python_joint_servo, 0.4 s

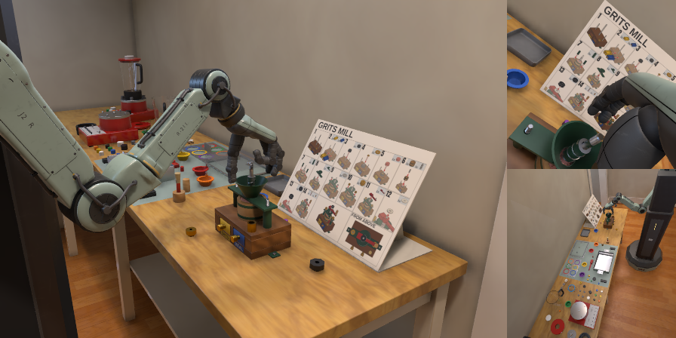R joints -102 21 108 -7 -93 10, -43 583 967, -1 -1 -100, 1 100 -1, 96, tips 20 -2 149, 31 114 150, 8 114 150, -13 48 80. Torso joints 662. Base. Camera 815 49 1327, -80 50 -33, 53 85 0
arm.servo_j([-1.789, 0.373, 1.880, -0.127, -1.623, 0.180])
arm.gripper.move(0.096)
arm.move_thumb(0.020, -0.002, 0.149)
arm.move_index(0.031, 0.114, 0.150)
arm.move_middle(0.008, 0.114, 0.150)
arm.move_ring(-0.013, 0.048, 0.080)
torso.move(0.662)
base.move(0.000, 0.000, 0.000)

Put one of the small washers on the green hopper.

arm.servo_j([-1.789, 0.385, 1.889, -0.127, -1.646, 0.177])
arm.move_thumb(0.019, -0.002, 0.148)
arm.move_index(0.030, 0.115, 0.150)
arm.move_middle(0.008, 0.113, 0.150)
arm.move_ring(-0.013, 0.049, 0.079)
